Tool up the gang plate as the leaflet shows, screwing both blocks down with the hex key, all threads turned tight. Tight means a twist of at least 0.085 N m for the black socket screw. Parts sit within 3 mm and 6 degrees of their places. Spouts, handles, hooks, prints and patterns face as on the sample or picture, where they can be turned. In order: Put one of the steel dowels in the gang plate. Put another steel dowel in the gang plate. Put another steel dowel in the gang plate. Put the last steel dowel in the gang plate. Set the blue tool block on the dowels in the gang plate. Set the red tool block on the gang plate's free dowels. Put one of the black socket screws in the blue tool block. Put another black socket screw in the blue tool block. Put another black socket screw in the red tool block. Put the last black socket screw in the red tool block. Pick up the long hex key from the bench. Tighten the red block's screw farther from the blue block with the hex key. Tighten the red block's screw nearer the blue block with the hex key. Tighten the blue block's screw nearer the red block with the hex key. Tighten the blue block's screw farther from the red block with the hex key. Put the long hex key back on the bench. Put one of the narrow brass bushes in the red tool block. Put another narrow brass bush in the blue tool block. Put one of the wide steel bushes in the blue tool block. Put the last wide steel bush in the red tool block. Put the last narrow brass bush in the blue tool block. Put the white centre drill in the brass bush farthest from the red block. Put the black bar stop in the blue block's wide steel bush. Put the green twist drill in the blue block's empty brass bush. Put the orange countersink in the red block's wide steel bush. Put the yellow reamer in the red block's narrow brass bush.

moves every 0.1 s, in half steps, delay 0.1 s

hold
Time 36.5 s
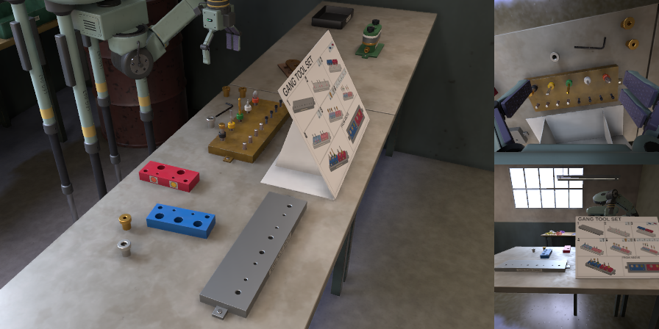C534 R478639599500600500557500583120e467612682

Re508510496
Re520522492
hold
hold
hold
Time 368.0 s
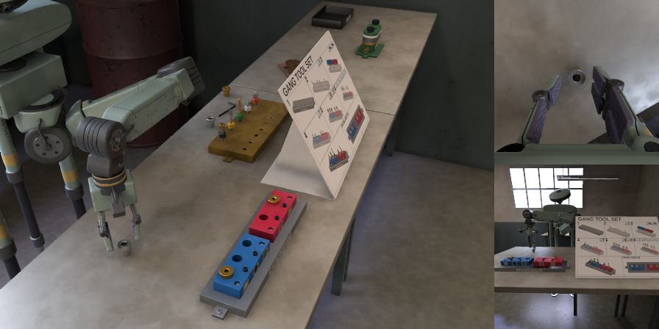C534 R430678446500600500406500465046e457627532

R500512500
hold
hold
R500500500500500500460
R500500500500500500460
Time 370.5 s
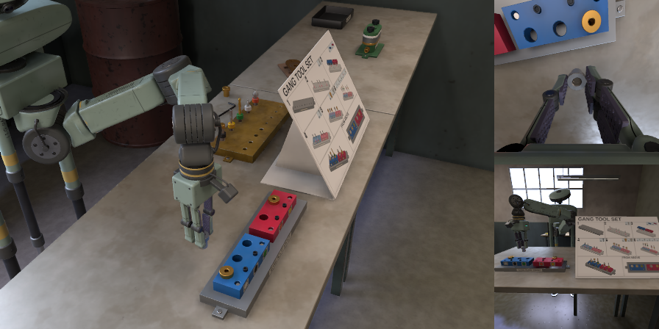C534 R477665434499600500445499417026e456622521

R578510480499476497500
R552524487499488497500
R525522495
R508508496501498498500
hold
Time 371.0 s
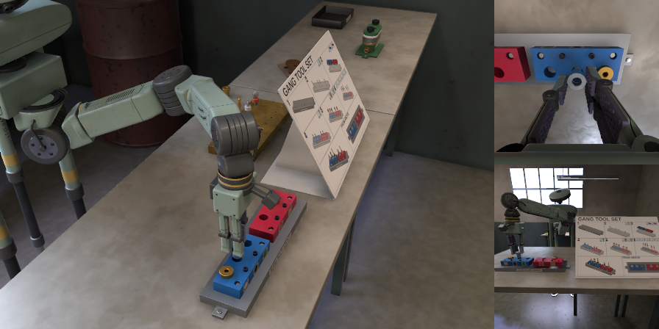C534 R492668430499600500458499409026e457625512

hold
R500504500
R498506499
R498508499
R500508500
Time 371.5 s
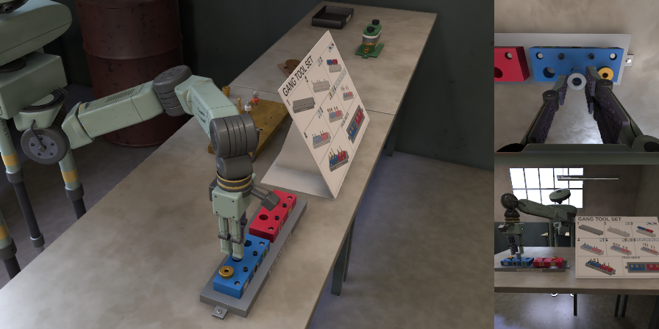C534 R491668430500600500458500409026e457625512

R500510500
R500508500
R500506500
hold
hold
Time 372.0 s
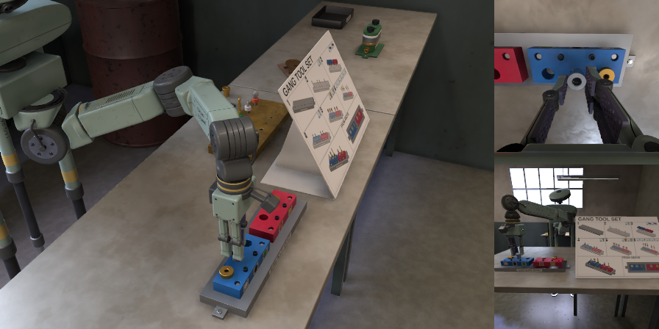C534 R491670430500600500459500409026e457626512

hold
R500512500
R500522500
R500528500
R499532497
R501532498
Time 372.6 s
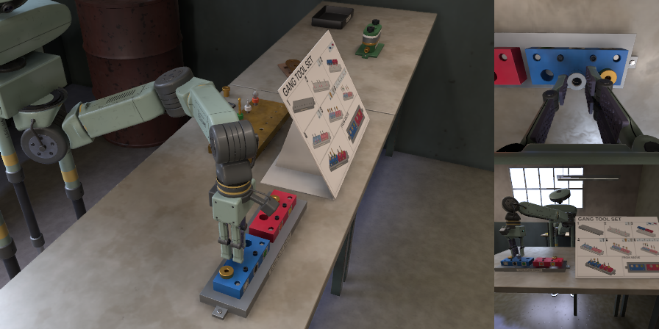C534 R491673430500600500459500409026e458627513

R501530498
hold
hold
hold
R500508500
R500502500500502500510
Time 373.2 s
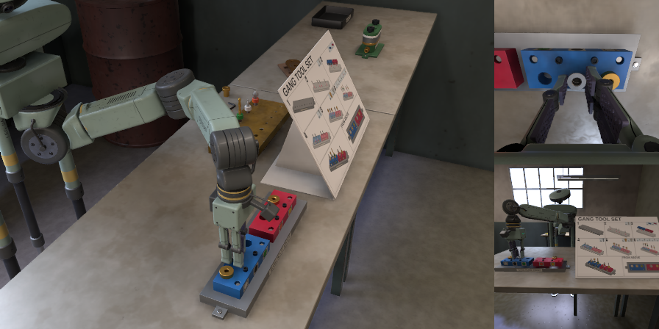C534 R491675430500600500459500409026e458628513

R500500500500502500509
hold
hold
hold
hold
R499482504
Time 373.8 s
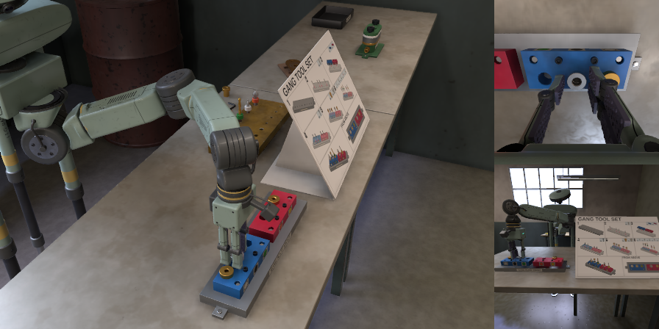C534 R491675430500600500458500409035e458628513

R497466514500498500511
R490462545500494500500
R483470579500492500500
R480480599499490502500
R477490607499488502500
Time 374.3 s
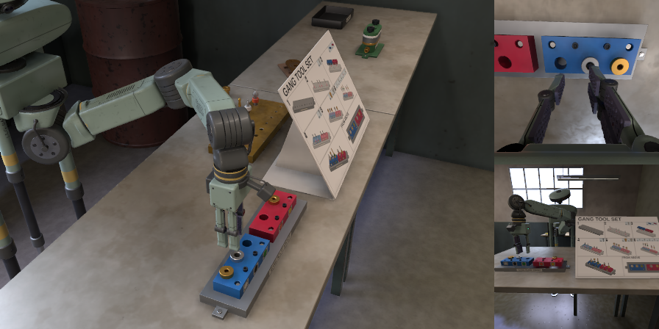C534 R489668439501600500461500408035e457623522

R475496612501484503500
R476500611502484501500
R476500611502484501500
R476500611501484503500e457506599
R477500609501482503500e453510593
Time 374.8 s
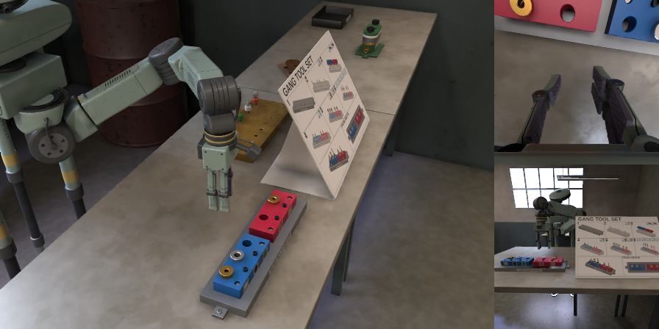C534 R483666468501600499473500404046e449621550

R476502611499482502500
R476502611499482502500
R476500611501482503500
R478502611502480501500
R478502611502480501500
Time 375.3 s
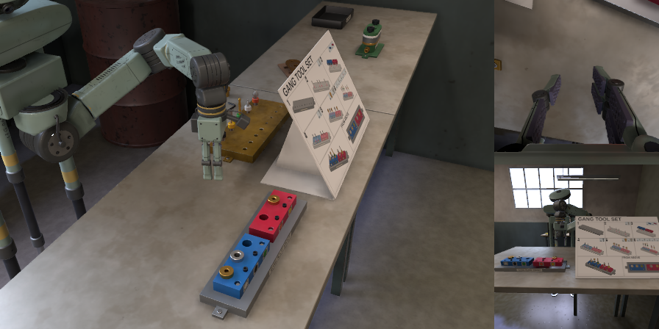C534 R477666500500600499491499400046e430624579

R476500611502480501500
R476500611501482503500
R476500611501482503500
R479502609502482501500
R479502609500480500500e413502540
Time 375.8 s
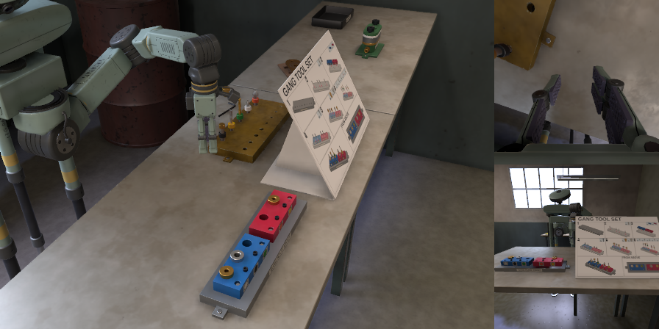C534 R470667529500600499508499400046e408628594

R479502609500482500500e408488530
R480502610502484501500
R485504610502484501500
R494506613502484501500
R501510611502486501500e450500509
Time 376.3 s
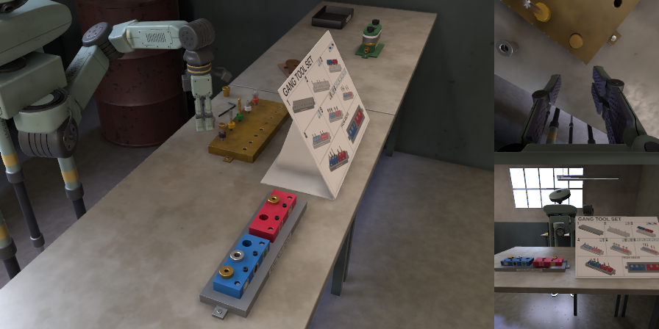C534 R466667555500600499523499403046e391629600

R508516610502486501500e459486502
R514522601500488500500e476496502
R513536580500492500500
R509542550502494501500
R504530523
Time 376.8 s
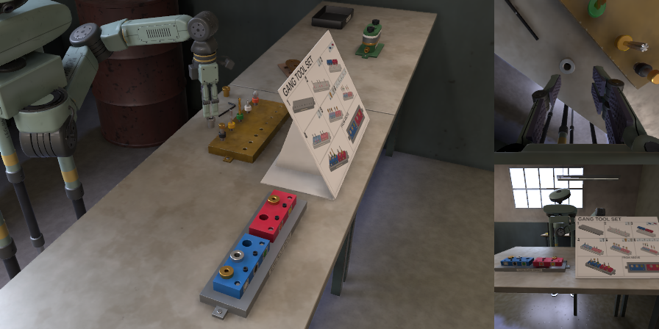C534 R468674583500600499534499406046e382631603

R502510505
hold
hold
R503510499
R504522501
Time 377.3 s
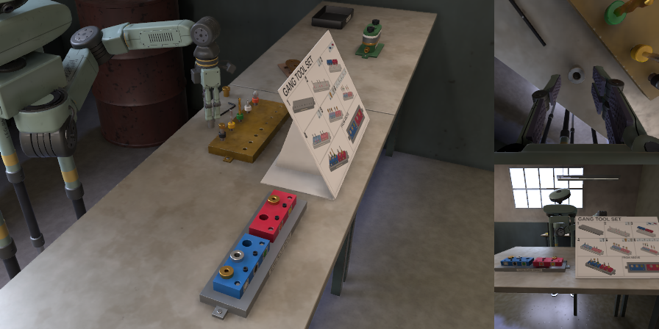C534 R469677585500600500535500406046e382632603

R504526501
R502520501
R500512500
R500504500
hold
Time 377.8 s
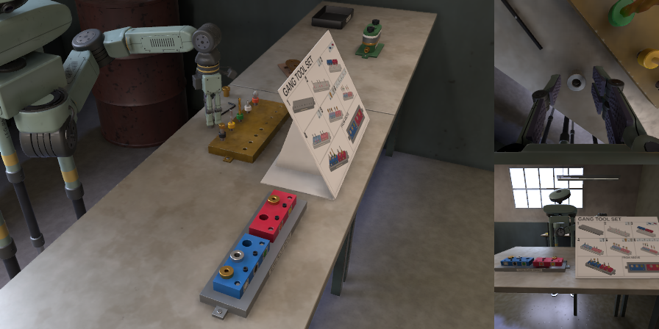C534 R469681585500600500535500406046e382634603

R500498500501500498460
R500500500500500500460
R500500500500500500460
hold
hold
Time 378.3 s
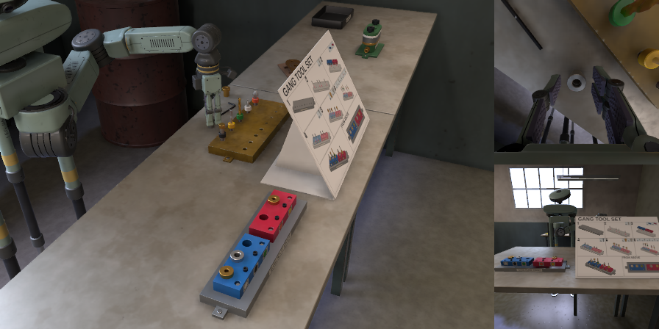C534 R469681585500600500535500406046e382634603

hold
R500500500500500500460
R500500500500500500462
hold
hold
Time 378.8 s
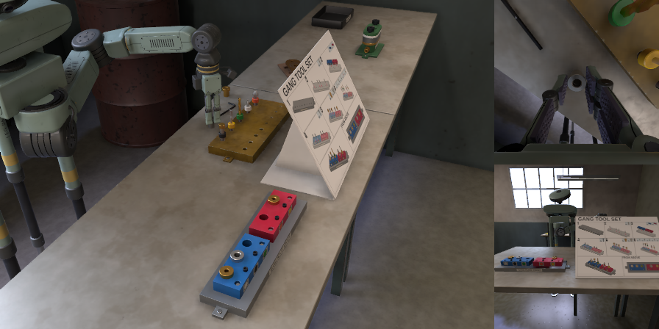C534 R469681585500600500535500406026e382634603

hold
hold
hold
hold
R500476496500502500500
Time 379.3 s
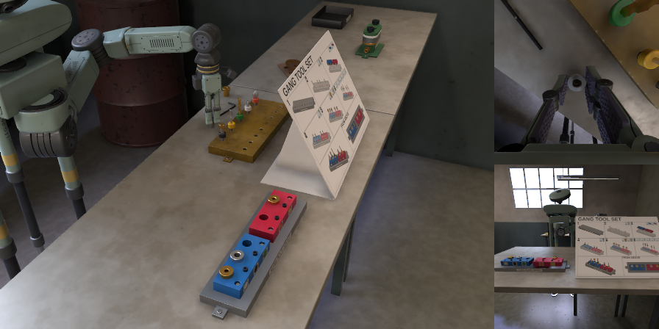C534 R469681585500600500535500406026e382634603

R499450485500504500500
R501434456500508500500
R501436428500512500500
R501448406500514500500
R498464395499516502500
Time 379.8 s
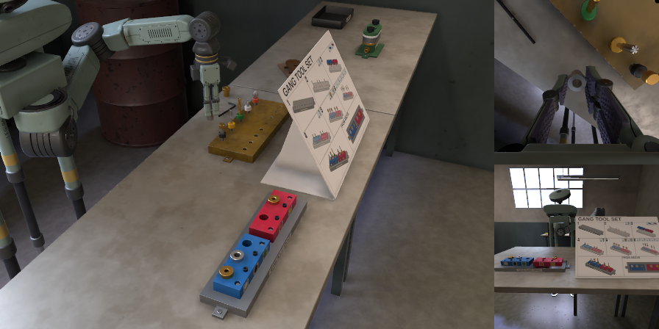C534 R469669577500600500530500405026e384628601

R501476389499518502500
R501482389498518499500
R501486387498520499500
R501486387498520499500e563494479
R505490389499520502500e581512477
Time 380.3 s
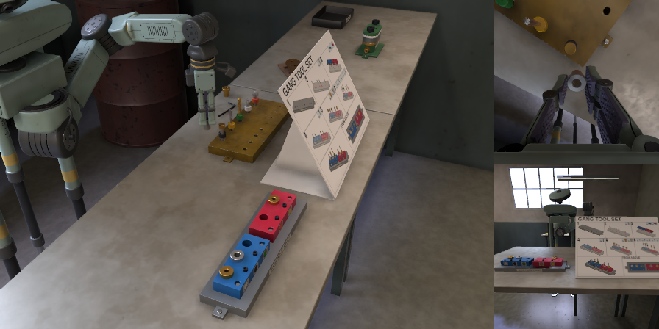C534 R469662545500600500512500401026e399620595

R511490389499522502500e587508468
R520492390498522499500
R525492392498522499500
R533496393498522499500
R542498394500522500500
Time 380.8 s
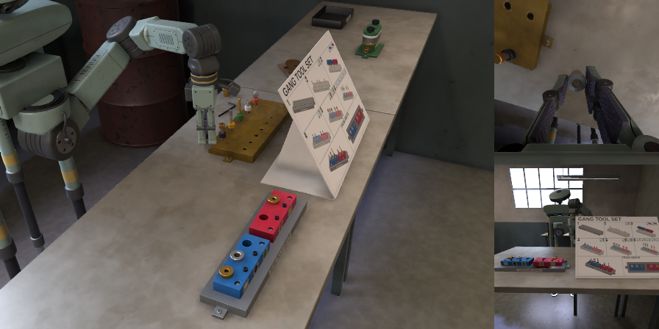C534 R473660519500600500494500400026e416620586

R548500400500522500500
R553500404499520497500
R558502406499520497500
R564504409499520497500
R566506409499518497500
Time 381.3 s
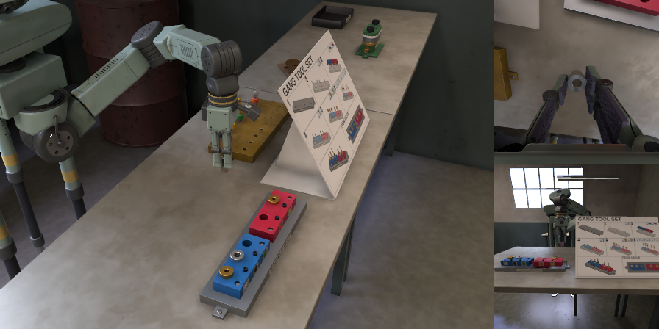C534 R485660492499600500475500403026e438617566

R566508407499516497500
R566512409499516497500
R564520413499514497500
R550530435499510497500
R532536459
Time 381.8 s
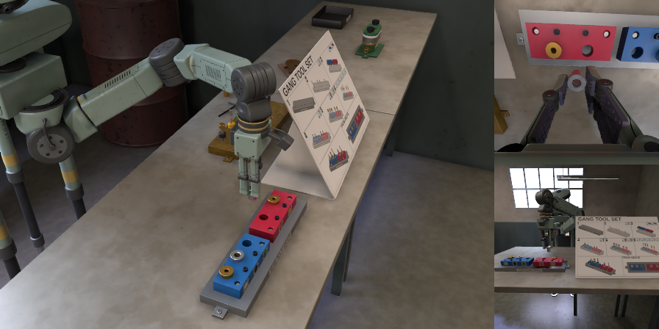C534 R502663467499600500461500408026e452621540

R517526483
R508510496500500500500
hold
hold
R499500502
